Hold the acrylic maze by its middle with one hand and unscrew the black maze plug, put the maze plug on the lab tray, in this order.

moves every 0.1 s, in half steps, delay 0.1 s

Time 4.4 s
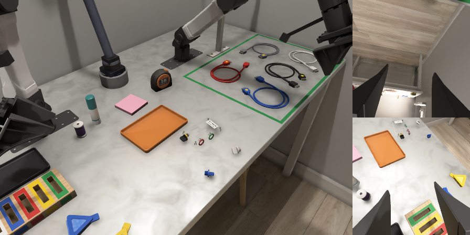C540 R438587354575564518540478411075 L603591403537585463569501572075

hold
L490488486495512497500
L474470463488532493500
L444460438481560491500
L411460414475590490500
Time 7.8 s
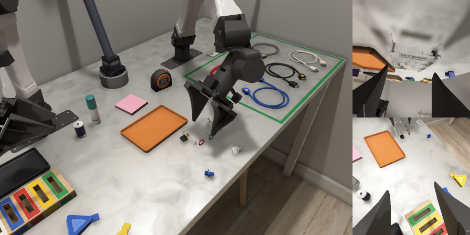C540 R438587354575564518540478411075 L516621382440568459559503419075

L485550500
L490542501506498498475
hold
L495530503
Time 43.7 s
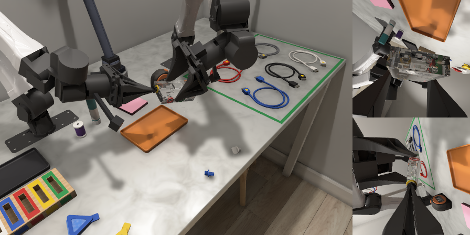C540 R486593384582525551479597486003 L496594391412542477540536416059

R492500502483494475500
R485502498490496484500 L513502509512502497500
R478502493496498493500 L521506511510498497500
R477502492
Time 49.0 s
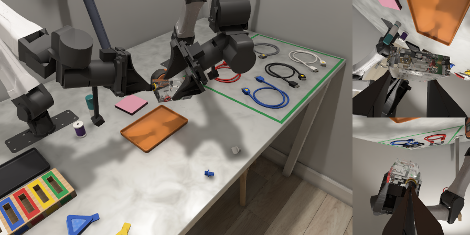C540 R484592386583527549446518582003 L495593392411542481537541417059

R504470499321446394500 L496486499499498502500
R501474502333448399500 L498488501
R497484505362454414500
R495492503391462431500
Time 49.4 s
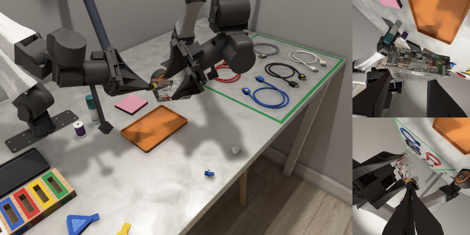C540 R484592387583528549456586525003 L494592391411541481537541416059

R489488499
R484482494
R484478496474488480500
hold
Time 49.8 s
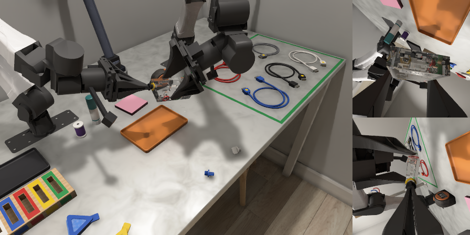C540 R483591386583528548474596489003 L494592391411541481537541417059

R490492503
hold
R492502502 L502490499
R485504498506500507500 L515492496494496493500
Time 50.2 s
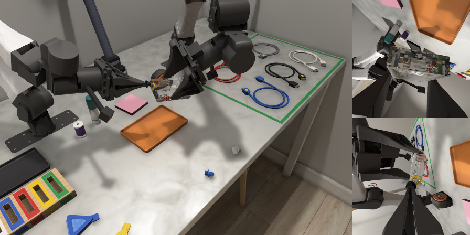C540 R482590386583526549478596485003 L494592391411541481537541417059

R478508493517508518500 L529496490490494486500
R477524481539530537500 L546506480486490477500
R483542474561554559500 L562514469481488468500
R495560481577570575500 L579522461475484461500
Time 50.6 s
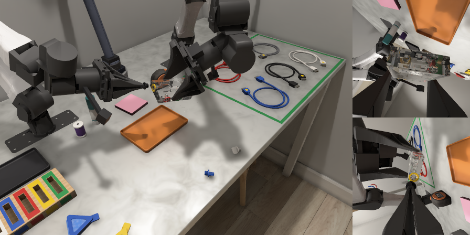C540 R480591385583529548472596491003 L496594390413544479539539417059

R507576494587576587500 L589528452471484454500
R513588511590576592500 L591534445468482450500
R514598515591576594500 L590538441466482449500
R512598515589576595500 L577544439464484449500
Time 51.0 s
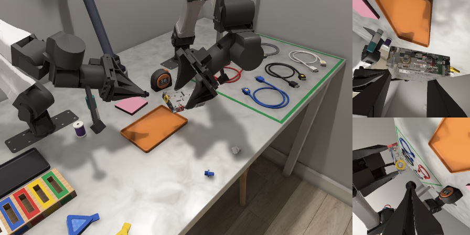C540 R481599386581543540445578529003 L505600386422556471549525417059

R510594514586576593500 L565546440463484452500
R511586512584572585500 L547550452467488459500
R513578509579564581500 L535556466472490466500
R508574506567554567500 L529572478481492476500
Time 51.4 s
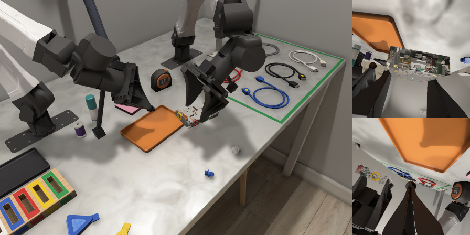C540 R483612388571560536436536567003 L512610382434565462556509418059

R504570501554544556500 L528588487490494484500
R498562501539530537500 L522582488
R494554502 L517568487494498493500
R495540505 L513558486495500497500
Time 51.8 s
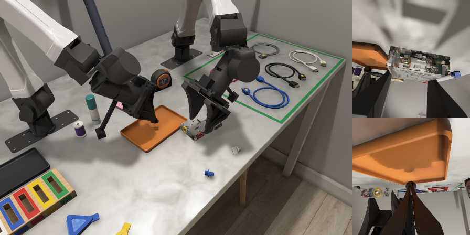C540 R483623388562569538445504583003 L514621382440569459558504419059

R499526504 L510548489
R499520504506504500500 L509534494498500499500
R495518503
hold
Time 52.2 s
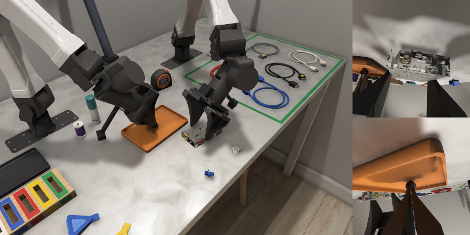C540 R484625389562568539447500585003 L515625382440569459559503419059

hold
hold
R496508501502500501528 L501508498498500499515
R500496500499500498500 L498492499498500501500
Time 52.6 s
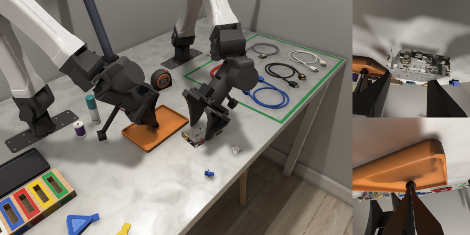C540 R484625389562568539447500585007 L515625381440569459559503419074

R503480497499498496500 L499474498496500501500
R505462495500498494500 L504454499494502500500
R502442493 L506438498
R500422492 L506420500492502502500
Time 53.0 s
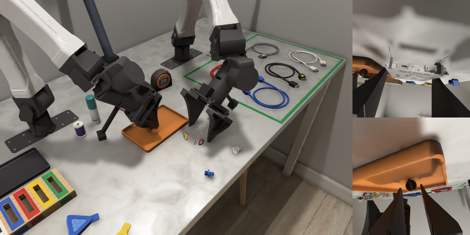C540 R484624389562568539447500585031 L515625382440569459559503419074

R497402490 L508400500
R487394491 L509384502
R464392495 L508374508
R442394499 L502372516
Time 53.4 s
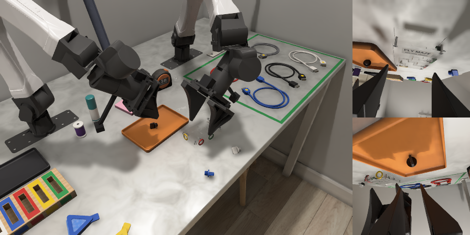C540 R485611387566565538447503585031 L516615382440568458558501419074

R422404502 L492376523499502502500
R413418506504496507500 L480386528
R416438510 L477404529503500503500
R427460513 L476424527
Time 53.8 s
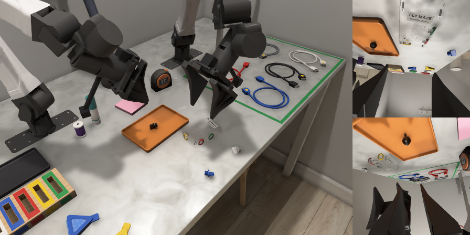C540 R477599386567565537448505585031 L516603383440568457558500419074

hold
R465488509 L483460515
R481490505
hold
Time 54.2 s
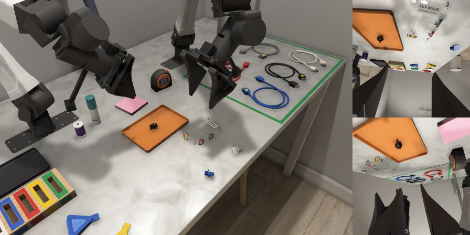C540 R470598388563567539447501585031 L514599386439568459559503419074

hold
L492470500
hold
hold
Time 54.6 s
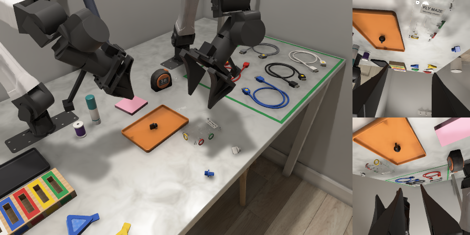C540 R470598388562568539447500585031 L514599386439568459559504419074

hold
hold
hold
hold
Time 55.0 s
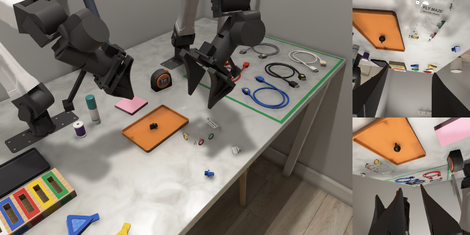C540 R470598388562568540447500585031 L514599386439568459559504419074

hold
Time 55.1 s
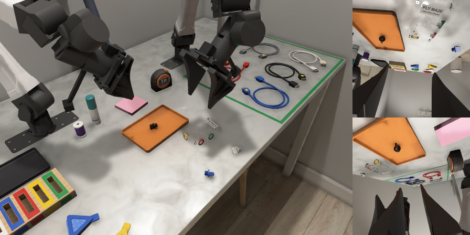C540 R470598388562568540447500585031 L514599386439568459559504419074

hold
hold
hold
hold
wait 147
done
